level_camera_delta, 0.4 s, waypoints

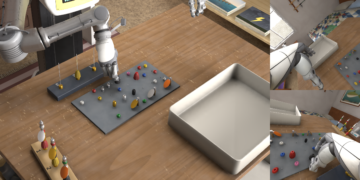R -17 1157 1286, 28 96 -1, 3 -2 -100, 17, tips 16 27 122, 17 74 124, 7 47 80, -10 43 71. L 215 880 1365, 0 100 0, -56 0 83, 104, tips 9 10 133, 25 -112 135, 6 -113 135, -11 -113 131. Camera 1203, 3 69 72, 100 -5 0

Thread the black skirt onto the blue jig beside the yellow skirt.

R503528500500500500499t500500500i500500500m500500500r500500500 L500500500500500500500
